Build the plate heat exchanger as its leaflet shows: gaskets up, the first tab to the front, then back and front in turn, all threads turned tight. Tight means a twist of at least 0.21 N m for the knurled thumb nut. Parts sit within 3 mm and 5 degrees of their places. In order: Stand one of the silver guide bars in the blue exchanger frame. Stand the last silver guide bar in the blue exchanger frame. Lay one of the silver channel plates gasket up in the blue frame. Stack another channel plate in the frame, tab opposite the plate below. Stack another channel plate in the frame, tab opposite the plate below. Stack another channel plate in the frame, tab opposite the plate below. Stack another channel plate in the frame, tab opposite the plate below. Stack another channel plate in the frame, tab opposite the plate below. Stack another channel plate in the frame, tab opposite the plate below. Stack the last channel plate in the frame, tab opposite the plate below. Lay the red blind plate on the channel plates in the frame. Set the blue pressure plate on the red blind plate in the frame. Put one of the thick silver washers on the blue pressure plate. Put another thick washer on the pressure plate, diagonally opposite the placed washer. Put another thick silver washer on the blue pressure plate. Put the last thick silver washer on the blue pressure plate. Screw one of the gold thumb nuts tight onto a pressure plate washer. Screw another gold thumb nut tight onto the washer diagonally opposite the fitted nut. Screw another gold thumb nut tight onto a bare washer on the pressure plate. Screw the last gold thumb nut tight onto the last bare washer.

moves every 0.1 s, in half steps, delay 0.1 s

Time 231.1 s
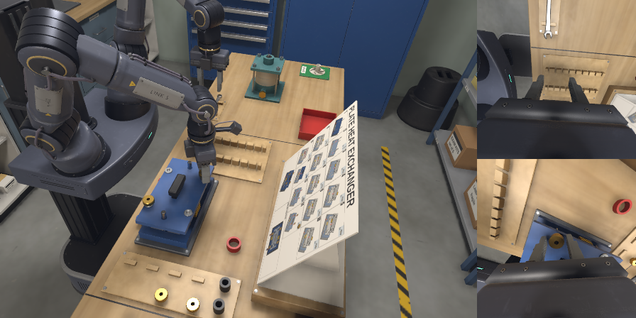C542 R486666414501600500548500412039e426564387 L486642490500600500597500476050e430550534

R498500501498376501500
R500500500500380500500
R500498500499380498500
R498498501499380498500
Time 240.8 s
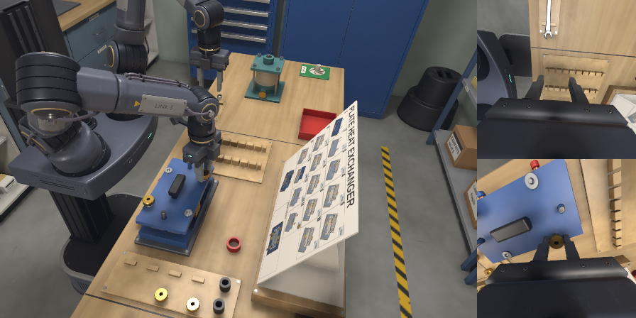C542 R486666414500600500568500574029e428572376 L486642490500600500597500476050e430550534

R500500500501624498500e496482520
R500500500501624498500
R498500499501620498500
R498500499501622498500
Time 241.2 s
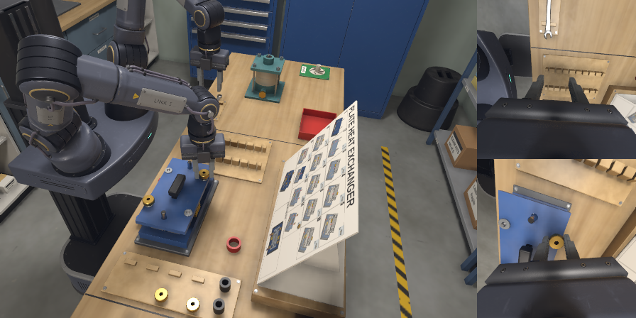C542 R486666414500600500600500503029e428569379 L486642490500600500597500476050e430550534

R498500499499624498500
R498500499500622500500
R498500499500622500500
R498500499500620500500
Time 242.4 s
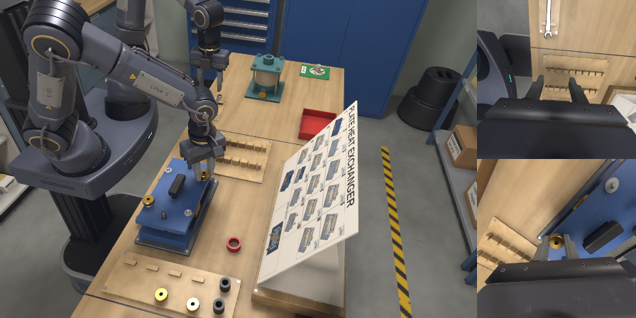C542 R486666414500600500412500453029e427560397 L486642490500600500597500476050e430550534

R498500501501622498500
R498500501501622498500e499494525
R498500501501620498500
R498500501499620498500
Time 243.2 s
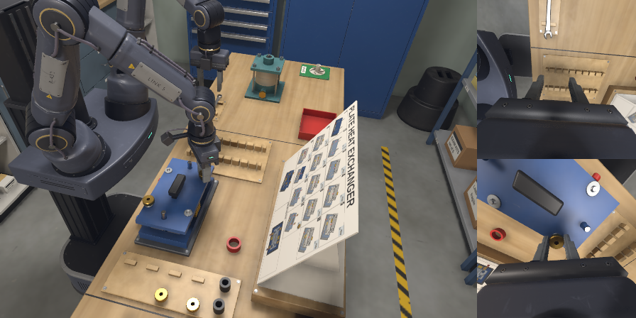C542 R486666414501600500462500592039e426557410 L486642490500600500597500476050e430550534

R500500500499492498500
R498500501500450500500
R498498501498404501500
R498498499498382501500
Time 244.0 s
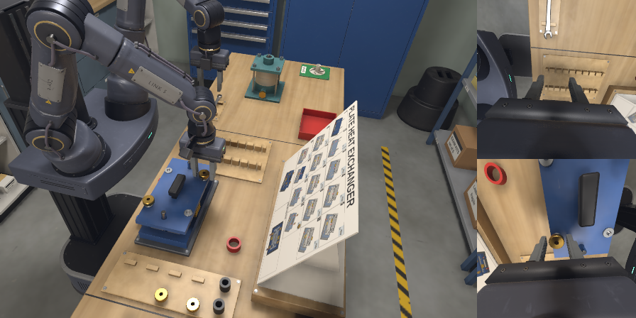C542 R486667414501600500400501505039e426559399 L486642490500600500597500476050e430550534

R498498501500378500500
R498498501498378501500
R498500501498378501500
R498500501500380500500
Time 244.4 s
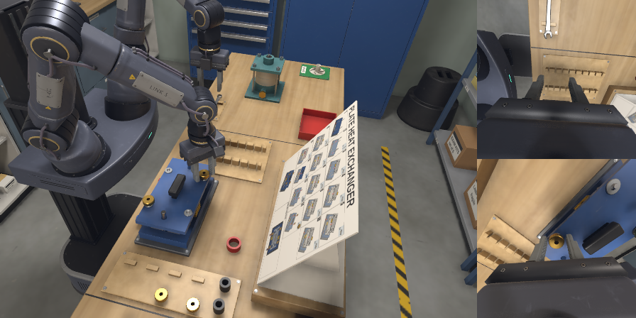C542 R486666414501600500426500432039e426560395 L486642490500600500597500476050e430550534

R498500499500380500500
R498498499500378500500
R498498501500380500500
R499498502499380498500e504518470
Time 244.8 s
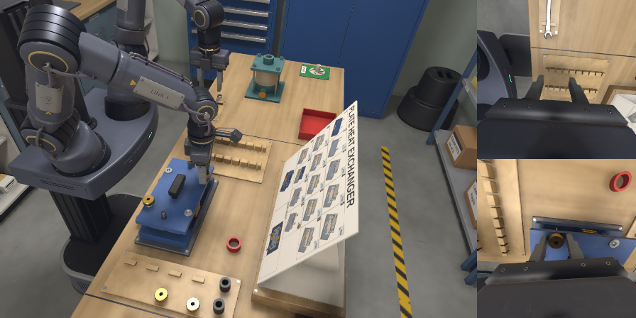C542 R486666414501600500507500400039e426563389 L486642490500600500597500476050e430550534

R498500501498376499500
R498500499498378501500
R498498501498380501500
R498498501500380500500
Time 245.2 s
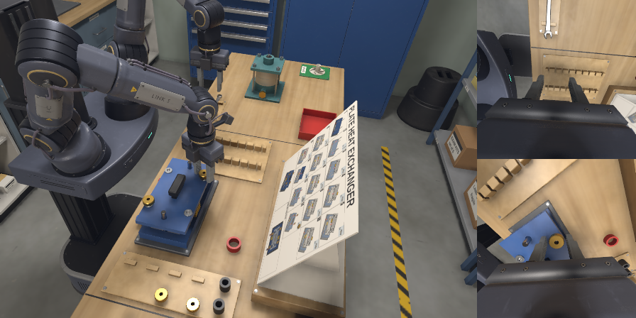C542 R486667414501600500582499443039e427566383 L486642490500600500597500476050e430550534

R498500501500378500500
R500500500500378500500
R500498500499376498500e505526469
R498498501498380499500
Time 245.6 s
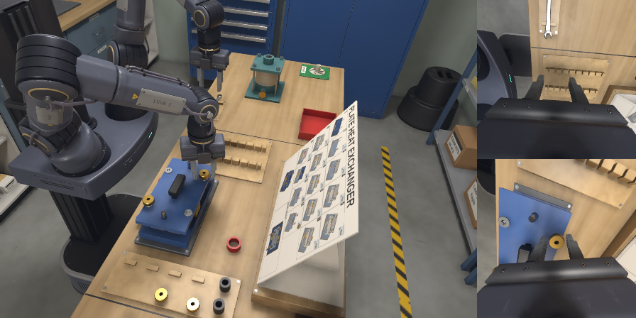C542 R486667414501600500596499529039e427570378 L486642490500600500597500476050e430550534

R498500501498380501500
R498500501498380501500
R498498501500380500500
R496498501500376500500
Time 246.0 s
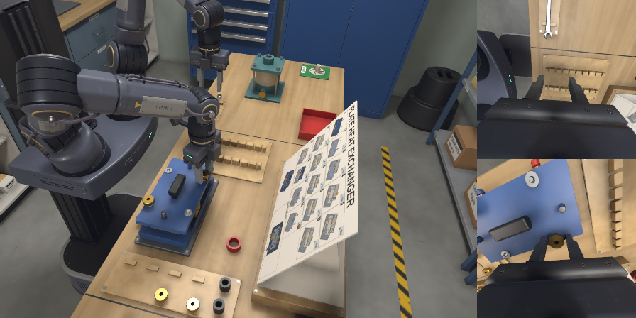C542 R486667414501600500539500592039e428575372 L486642490500600500597500476050e430550534

R498500501500388500461e507532473
R498500501500430500500
R498500501500472500500
R499498502
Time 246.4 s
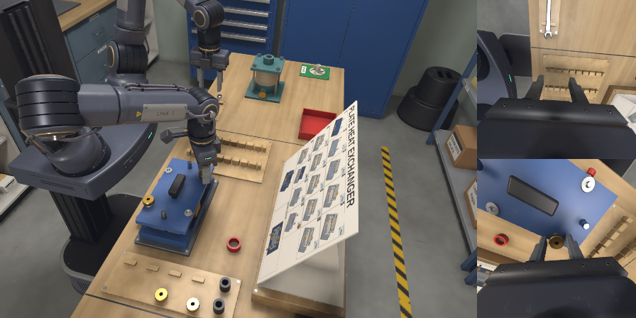C542 R486667414501600500463500593033e429581367 L486642490500600500597500476050e430550534

hold
hold
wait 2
R500498500500542500500
R500498500500584500500
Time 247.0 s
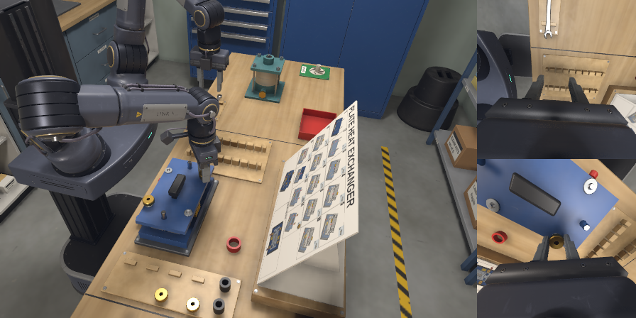C542 R486667414501600500466500594029e429580368 L486642490500600500597500476050e430550534

R500498500500600500500
R500498500500606500500
R500498500500606500500
R500498500500604500500e497482518
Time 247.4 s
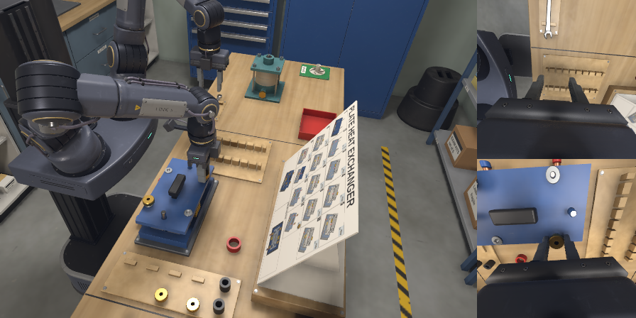C542 R486667414501600500529500596029e428576372 L486642490500600500597500476050e430550534

R500498500502604499500
R500498500502602499500
R500498500501606498500
R500498500499606498500
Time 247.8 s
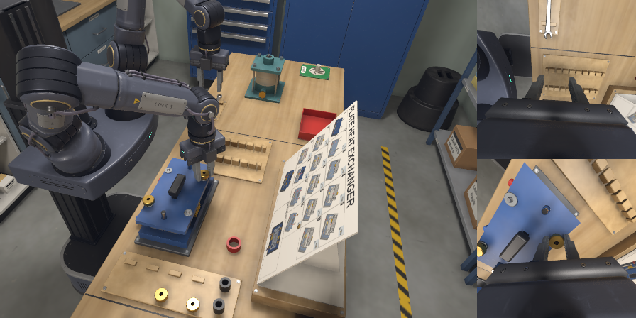C542 R486667414500600500591500542029e428571378 L486642490500600500597500477050e430550534

R498498501499606498500
R498498499501604498500
R498498499501604498500
R498498499500604500500
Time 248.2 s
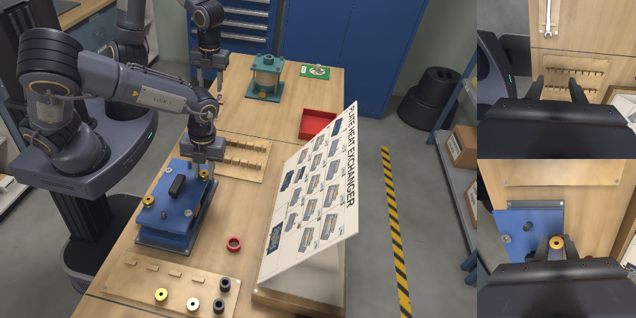C542 R486667414501600500594500466029e427567383 L486642490500600500597500477050e430550534

R498498499500602500500e499490517
R498498501500602500500
R498498501500606500500
R498498501500604500500
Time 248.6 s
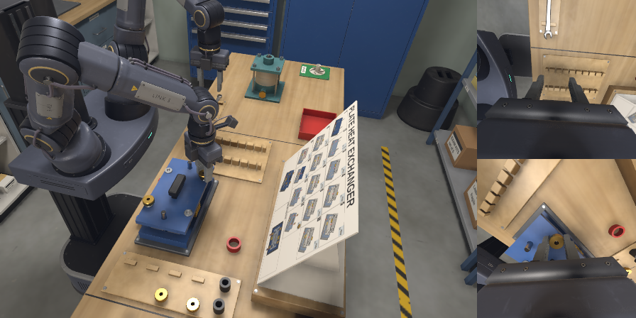C542 R486667414501600500545500411029e427564387 L486642490500600500597500476050e430550534

R498498501502602499500
R498498501502604499500
R498498501502604499500
R498498501502600499500
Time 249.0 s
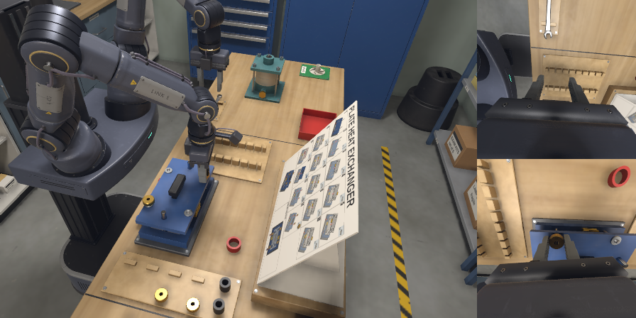C542 R486667414501600500480500402029e427562391 L486642490500600500597500476050e430550534

R498498501502586499500
R498498501502564499500
R498498501502556499500
R498498501502556499500
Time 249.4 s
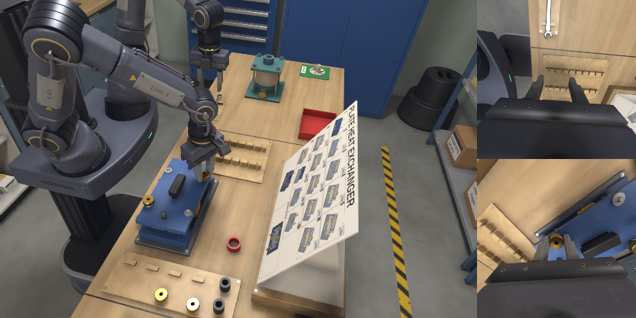C542 R486667414500600500427500431029e427560396 L486642490500600500597500476050e430550534

R498498501501554498500e499498504
R498498501499554498500
R498498501500554500500
R498498501502554499500
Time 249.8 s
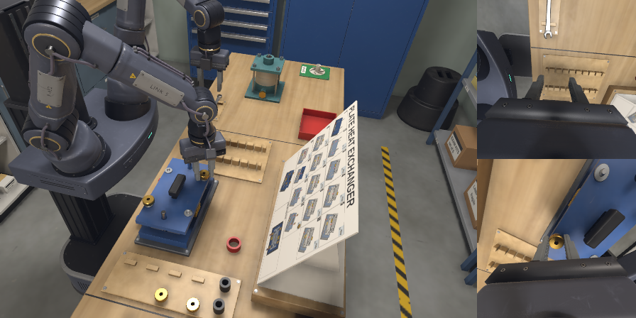C542 R486667414501600500406500466029e427560398 L486642490500600500597500476050e430550534

R498498501502556499500
R498498501499552498500
R498498501499540498500
R498498501500526500500
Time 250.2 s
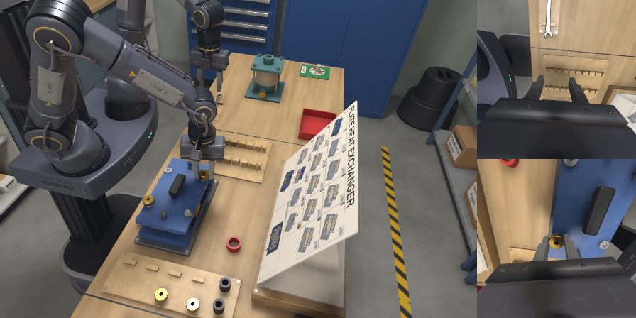C542 R486667414501600500400501507029e426558401 L486642490500600500597500476050e430550534

R498498501500520500500
R498498501500518500500
R498498501500518500500
R498498501500522500500
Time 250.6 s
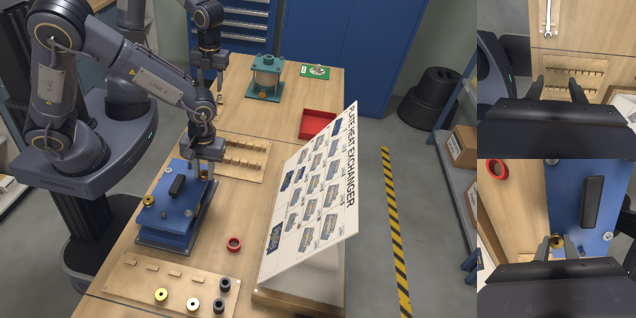C542 R486667414501600500402501520027e427558402 L486642490500600500597500476050e430550534

R498498501500534500500
R498498501500544500500
R498498501500540500500
R498498501499528498500
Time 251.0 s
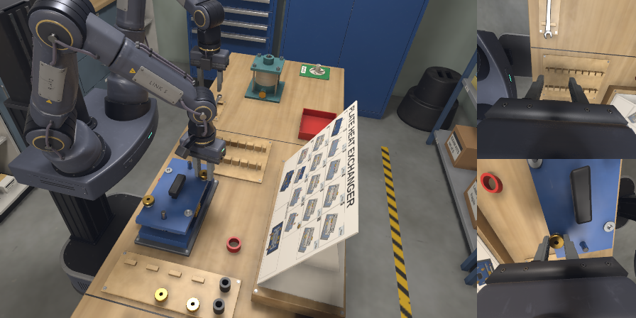C542 R486667414500600500411500545027e427558404 L486642490500600500597500476050e430550534

R498498501499522498500
R498498499502520499500
R498498499502520499500
R498498501500496500500
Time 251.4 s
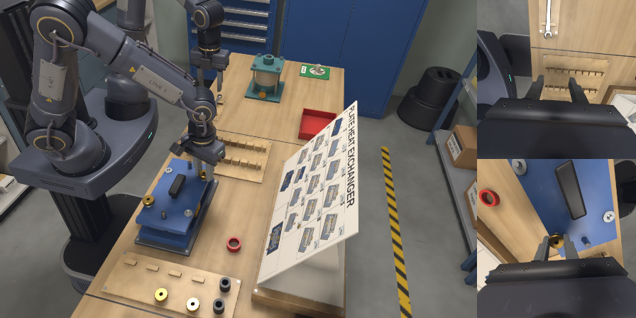C542 R486667414501600500417501556027e427558405 L486642490500600500597500476050e430550534

R498498501498488501500
hold
hold
hold
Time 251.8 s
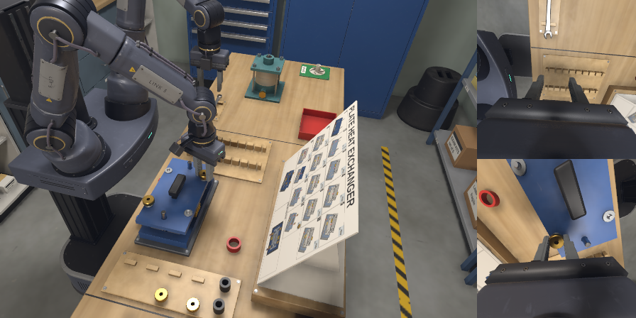C542 R486667414501600500417500555027e427558405 L486642490500600500597500476050e430550534

R498498501500506500500
R498498501500516500500
R498498501500516500500
hold
hold
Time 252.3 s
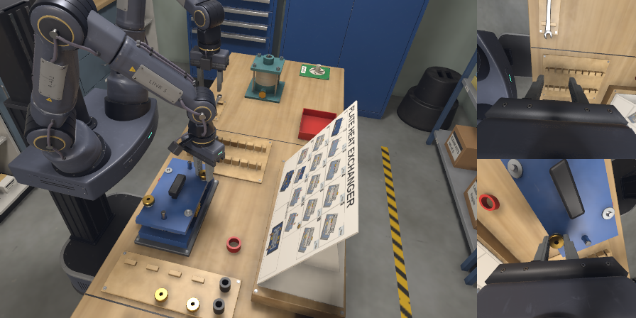C542 R486667414500600500420500560027e427557406 L486642490500600500597500476050e430550534

R498498501500504500515
hold
hold
hold
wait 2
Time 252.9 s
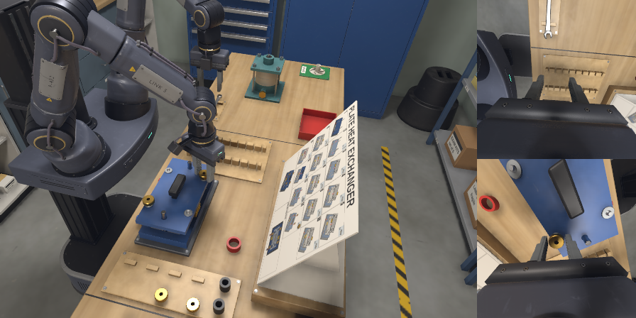C542 R486667414500600500421500561042e427557406 L486642490500600500597500476050e430550534

hold
R498488501
R498474499
R495462489500490500500
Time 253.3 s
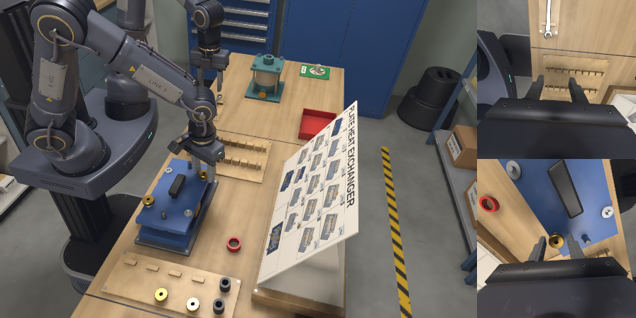C542 R486665414500600500421500561042e425557406 L486642490500600500597500476050e430550534

R492458473500476500500
R487470443500452500500
R483484413500430500500
R476494390500414500500
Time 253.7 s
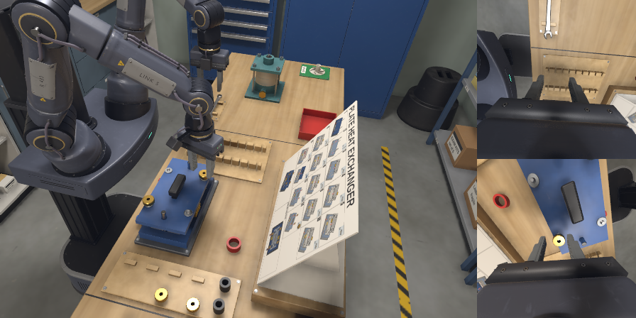C542 R485659408500600500411500546042e420555402 L486642490500600500597500476050e430550534

R474498383500410500500
R473498381500406500500
R474498378498406501500
R474498378498406501500
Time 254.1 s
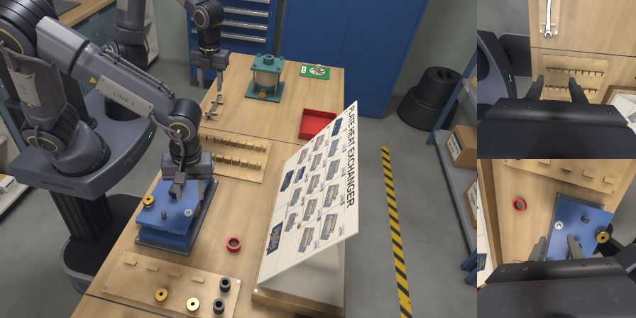C542 R480658384500600501401500483042e414557391 L486642490500600500597500476050e430550534

R473498381500406500500
R474498376500404500500
R474502378498406501500
R477514394498420501500
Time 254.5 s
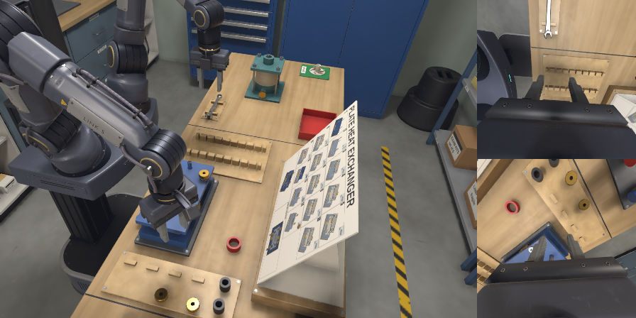C542 R474658358500600500435501424042e410560382 L486642490500600500597500476050e430550534

R479528408500434500500
R487558441500460500500
R493582471498484499500
R497578490498496499500
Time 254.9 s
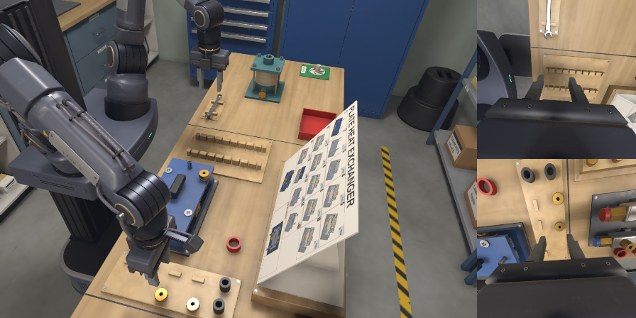C542 R469667338500600501477501403042e414567372 L486642490500600500597500476050e430550534

R498556499
R499528502
hold
hold
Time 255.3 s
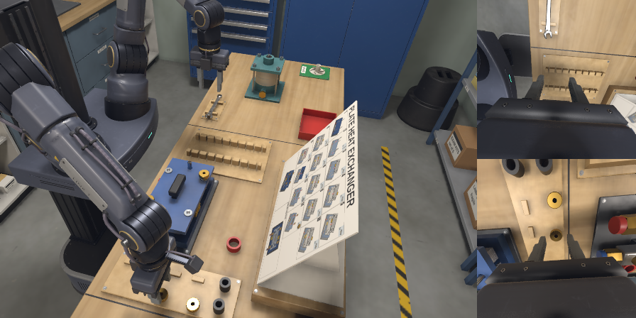C542 R469677337500600500478500402042e417570370 L486642490500600500597500476050e430550534

hold
hold
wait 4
R495508504
R491518505501502502500
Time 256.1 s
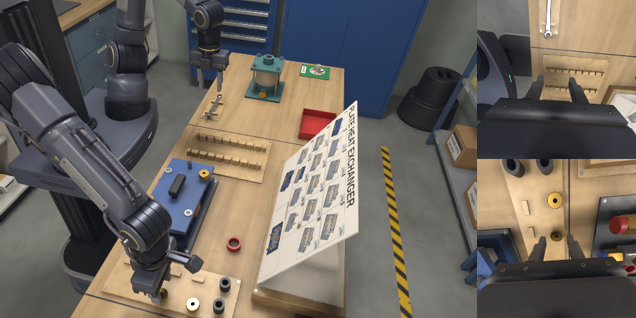C542 R469677337500600500478500402042e417570370 L486642490500600500597500476050e430550534

R492532502
R498538501
R498530501
R499520502
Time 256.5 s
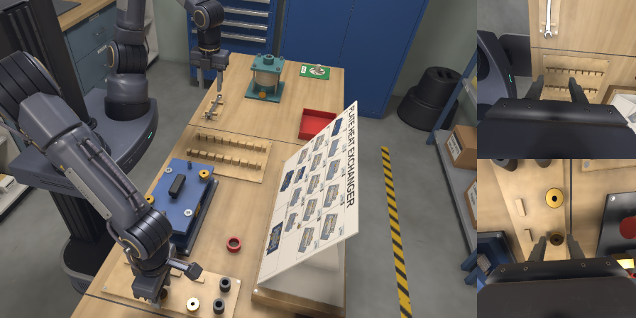C542 R468685337499600500477500403042e419573369 L486642490500600500597500476050e430550534

hold
R498500501500500500460
R498498501500500500460
R498498501499500498460
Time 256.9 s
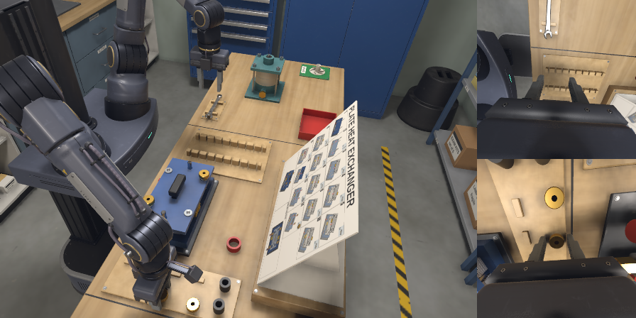C542 R468686337499600500477500403038e420574368 L486642490500600500597500476050e430550534

R499498502499500498462
hold
hold
R499494502
R498472501
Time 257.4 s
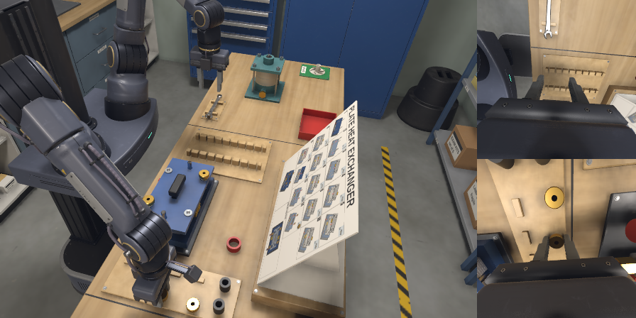C542 R468686337500600500477500403029e420574368 L486642490500600500597500476050e430550534

R498444501
R501410502
R499388504500498500500
R496392516501480502500
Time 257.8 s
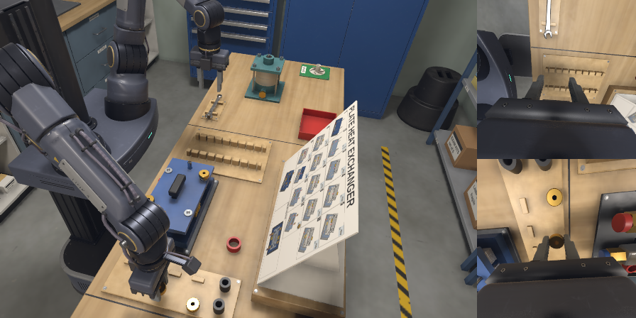C542 R468676337500600500477500403029e416569371 L486642490500600500597500476050e430550534

R495414533501458502500
R494446558500428500500
R490476578500408500500
R489492589500394500500
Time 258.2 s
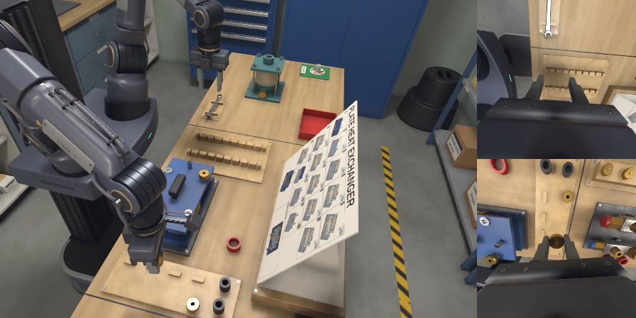C542 R467657346500600500516500401029e405560379 L486642490500600500597500476050e430550534

R488496593500390500500
R487498598500388500500
R487498596500390500500
R486500594501392502500
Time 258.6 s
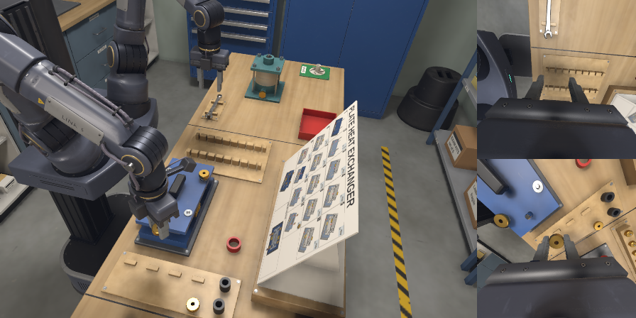C542 R466657364500600499576499436029e401558382 L486642490500600500597500476050e430550534

R488500595501390502500
R488498595500392500500
R488498595502392499500
R488498593500392500500
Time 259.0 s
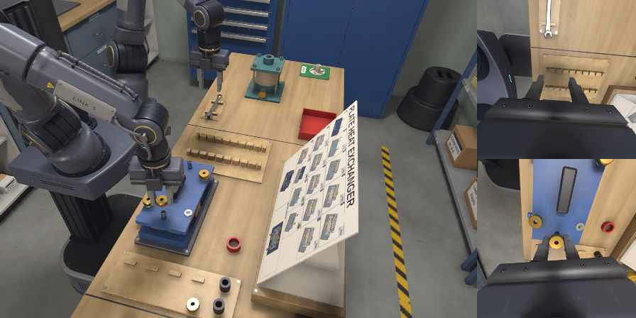C542 R464657384500600499599500511029e398556385 L486642490500600500597500476050e430550534

R488500593500392500500
R488498593501392502500e513504494
R488498593501392502500
R489502583502392501500
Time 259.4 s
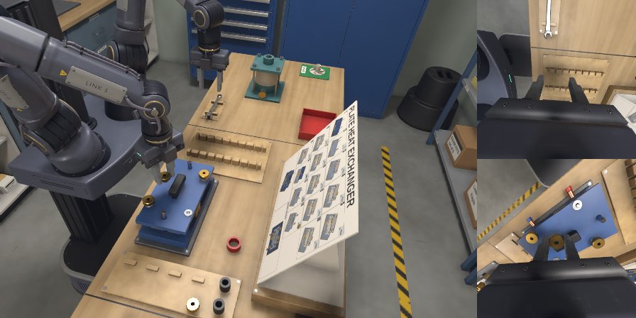C542 R462657404500600499560501580029e399556385 L486642490500600500597500476050e430550534

R490510574502392499500
R494518550502402499500
R495526526500418500500
R497524509500448500500
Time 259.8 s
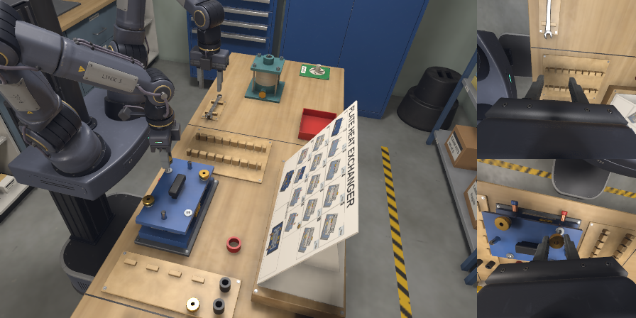C542 R461659419501600499488501599029e405558383 L486642490500600500597500476050e430550534

R497518503500474500500
R498508501
hold
hold
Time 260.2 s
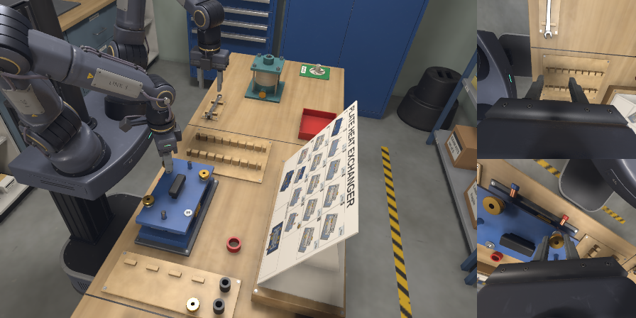C542 R460663420501600499463501593029e409560382 L486642490500600500597500476050e430550534

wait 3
R498498499
hold
hold
R498500501
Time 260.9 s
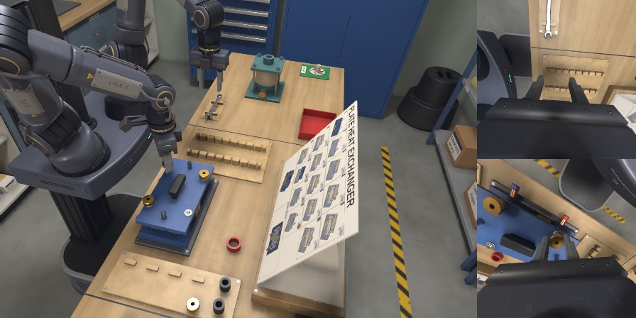C542 R460663420501600499464501593029e409560382 L486642490500600500597500476050e430550534

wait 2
R499500502502500499500
R499504502
R499508502
R498510501
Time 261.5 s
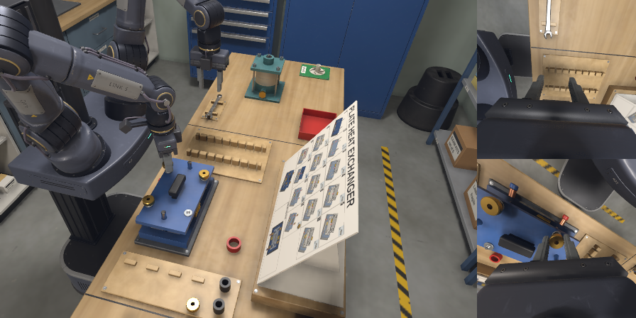C542 R460664420501600500464500593029e409560381 L486642490500600500597500476050e430550534

R498510501
R498508501
R498498501
hold
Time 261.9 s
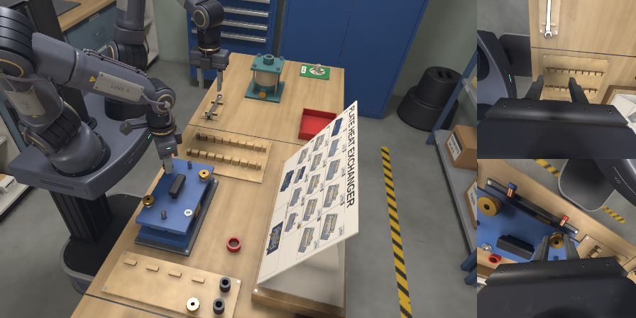C542 R460665420501600500463500593029e410560381 L486642490500600500597500476050e430550534

hold
hold
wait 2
R498498501500550500500
R498500501501600502500
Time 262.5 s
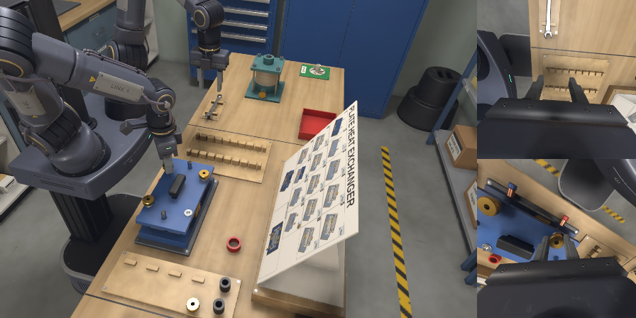C542 R460665420501600500467500594029e410560381 L486642490500600500597500476050e430550534

R498500501501620502500
R498500501500618500500
R498500501500624500500
R498500501502622499500
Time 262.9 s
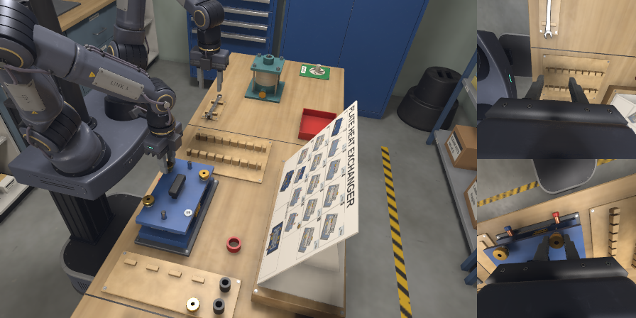C542 R460665420500600500560500580029e410558386 L486642490500600500597500476050e430550534

R498500501502620499500
R498500501502622499500
R498500501500624500500
R498500501500620500500
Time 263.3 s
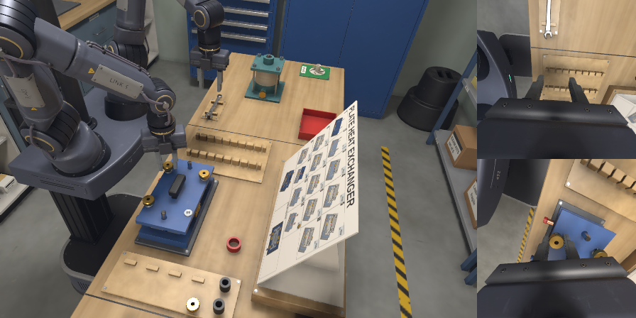C542 R461665421500600500600500503029e409556390 L486642490500600500597500477050e430550534

R498500501502622499500
R498500501502624499500
R498500499500624500500
R498500499500622500500
